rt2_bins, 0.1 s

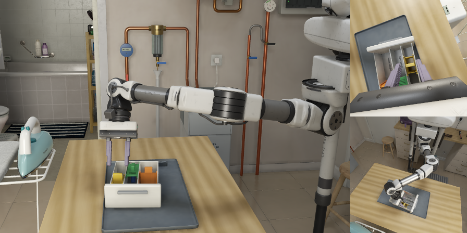R 867 0 110, 5 45 -89, 99 -10 1, 40. Camera 850 1208 604, -12 -95 -28, -99 12 1

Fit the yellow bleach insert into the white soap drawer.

0 120 128 140 128 128 128 162
